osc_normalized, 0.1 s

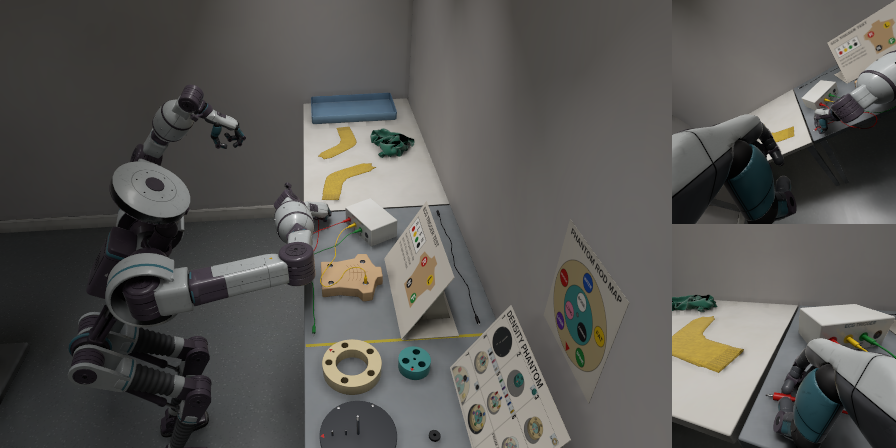R 754 361 0, 12 50 -86, 98 -21 1, 0, tips 24 43 133, 28 68 135, 9 55 79. L 429 496 334, 0 0 -100, -100 -1 0, 9, tips 24 -37 133, 26 -79 135, 8 -54 93. Base. Camera 418 -1527 1357, 17 79 -59, 97 -24 -3

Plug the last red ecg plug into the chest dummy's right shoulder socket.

[-0.001, 0.001, 0.027, 0.000, 0.000, 0.000, 1.00, 0.000, 0.000, 0.000, 0.000, 0.000, 0.000, 0.000, 0.000, 0.000, 0.000, 0.000, 0.000, 0.000, 0.000, 0.000, 0.85, 0.000, 0.000, 0.000, 0.000, 0.000, 0.000, 0.000, 0.000, 0.000, 0.000, 0.000, 0.000]
